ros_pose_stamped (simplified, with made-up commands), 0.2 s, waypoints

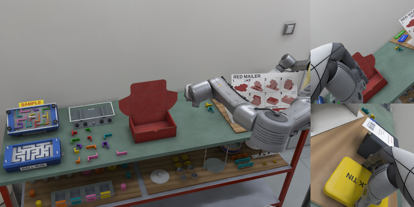R 311 -734 30, -1 0 -100, 78 63 0, 96, tips 9 -9 132, 25 105 136, 6 101 135, -11 101 131. L 558 256 435, 13 -22 -97, -48 84 -26, 0, tips 22 -47 87, 19 -52 134, 7 -47 80, -11 -43 71. Base. Camera 206 1419 1274, 34 -75 -57, -90 -43 1
right_pose: {position: {x: 0.3111, y: -0.7340, z: 0.0301}, orientation: {x: -0.432, y: -0.902, z: 0.001, w: 0.003}}
right_gripper: {position: 0.0956}
right_thumb: {thumb_x: 0.0090, thumb_y: -0.0089, thumb_z: 0.1324}
right_index: {index_x: 0.0246, index_y: 0.1049, index_z: 0.1363}
right_middle: {middle_x: 0.0062, middle_y: 0.1008, middle_z: 0.1355}
right_ring: {ring_x: -0.0114, ring_y: 0.1010, ring_z: 0.1312}
left_pose: {position: {x: 0.5579, y: 0.2562, z: 0.4346}, orientation: {x: -0.257, y: 0.958, z: -0.126, w: 0.033}}
left_gripper: {position: 0.0000}
left_thumb: {thumb_x: 0.0225, thumb_y: -0.0475, thumb_z: 0.0867}
left_index: {index_x: 0.0189, index_y: -0.0515, index_z: 0.1345}
left_middle: {middle_x: 0.0067, middle_y: -0.0469, middle_z: 0.0805}
left_ring: {ring_x: -0.0111, ring_y: -0.0430, ring_z: 0.0713}
base: {forward: 0.0000, left: 0.0000, turn_left: 0.000}

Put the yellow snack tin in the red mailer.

right_pose: {position: {x: 0.3112, y: -0.7341, z: 0.0294}, orientation: {x: -0.432, y: -0.902, z: 0.000, w: 0.003}}
right_gripper: {position: 0.1037}
right_thumb: {thumb_x: 0.0059, thumb_y: -0.0217, thumb_z: 0.1279}
right_index: {index_x: 0.0246, index_y: 0.1055, index_z: 0.1368}
right_middle: {middle_x: 0.0062, middle_y: 0.1040, middle_z: 0.1355}
right_ring: {ring_x: -0.0114, ring_y: 0.1038, ring_z: 0.1313}
left_pose: {position: {x: 0.5579, y: 0.2561, z: 0.4347}, orientation: {x: -0.257, y: 0.958, z: -0.126, w: 0.033}}
left_thumb: {thumb_x: 0.0224, thumb_y: -0.0478, thumb_z: 0.0863}
left_index: {index_x: 0.0189, index_y: -0.0514, index_z: 0.1346}
left_middle: {middle_x: 0.0062, middle_y: -0.0467, middle_z: 0.0803}
left_ring: {ring_x: -0.0107, ring_y: -0.0434, ring_z: 0.0721}
base: {forward: 0.0000, left: -0.0001, turn_left: 0.000}
